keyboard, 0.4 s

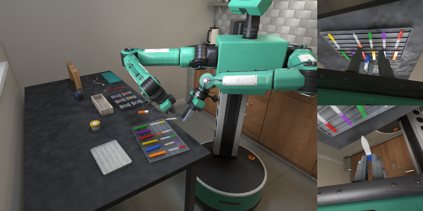R 78 511 832, 60 80 7, -11 -1 99, 9. L 112 519 833, -49 87 -5, 11 0 -99, 32. Camera 638, -1 48 88, 100 3 0

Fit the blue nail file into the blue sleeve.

R> x9 L> a2 r2 w1
